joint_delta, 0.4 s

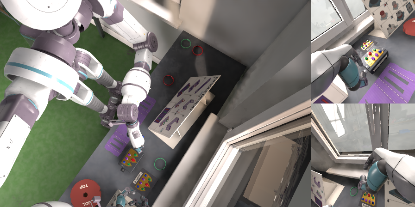R joints -6 126 -44 119 77 37 73, 461 -497 306, 19 68 -71, 97 -26 0, 12, tips 24 35 133, 26 81 135, 9 54 93. L joints 39 11 -78 114 9 -75 46, 348 -272 65, -9 -9 -99, -75 66 1, 11, tips 24 -36 133, 26 -81 136, 9 -54 93. Torso joints 548. Camera 513 -391 1420, -9 26 -96, 96 29 -1

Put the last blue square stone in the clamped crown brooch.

R500500501500500499500499t500500500i500500500m500500500 L440483510510355397615499t500500500i500500500m500500500
